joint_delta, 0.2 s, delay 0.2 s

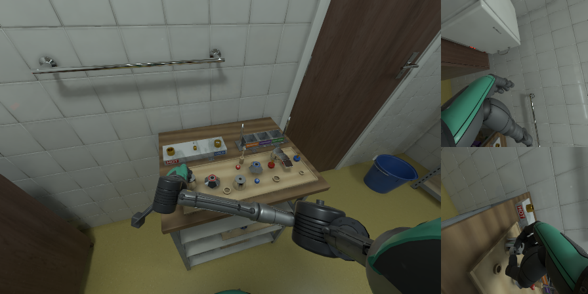R joints 39 16 -66 103 -7 -94 35, 465 -18 45, 15 -45 -88, 95 31 0, 6, tips 18 32 106, 18 61 108, 6 44 66, -10 41 58, -21 41 53. L joints -15 16 95 141 97 -79 93, 245 471 441, 85 -50 18, -53 -75 41, 96, tips 15 12 123, 21 -106 124, 4 -106 125, -13 -107 122, -28 -104 102. Torso joints 272. Base. Head -16 38. Camera 124 -23 550, 69 -22 -69, -27 -96 3

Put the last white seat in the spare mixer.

R560516524444606651355497t500501499i501496499m500500502r500500500l500499502 B500500500 E500500
